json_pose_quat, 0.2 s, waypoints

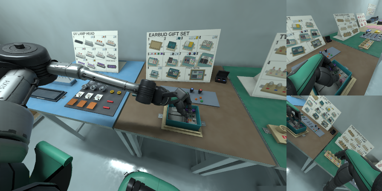R 302 -422 235, 0 0 -100, 98 21 0, 96, tips 15 -12 123, 21 106 124, 4 106 125, -13 107 122, -28 104 102. L 435 -36 77, -11 -54 -83, -94 33 -9, 4, tips 15 -33 124, 15 -60 126, 6 -44 74, -10 -40 66, -21 -39 60. Base. Camera 169 33 426, 63 30 -72, 36 -93 -7
{"right": {"position": [0.302, -0.422, 0.235], "rotation": [0.000, 0.627, 0.779, 0.000], "gripper": 0.096, "thumb": [0.015, -0.012, 0.123], "index": [0.021, 0.106, 0.124], "middle": [0.004, 0.106, 0.125], "ring": [-0.013, 0.107, 0.122], "little": [-0.028, 0.104, 0.102]}, "left": {"position": [0.435, -0.036, 0.077], "rotation": [0.211, 0.543, -0.788, 0.201], "gripper": 0.004, "thumb": [0.015, -0.033, 0.124], "index": [0.015, -0.060, 0.126], "middle": [0.006, -0.044, 0.074], "ring": [-0.010, -0.040, 0.066], "little": [-0.021, -0.039, 0.060]}, "base": [0.000, 0.000, 0.000]}

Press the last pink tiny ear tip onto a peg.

{"left": {"position": [0.434, -0.035, 0.077], "rotation": [0.219, 0.572, -0.757, 0.227], "index": [0.015, -0.061, 0.126]}}
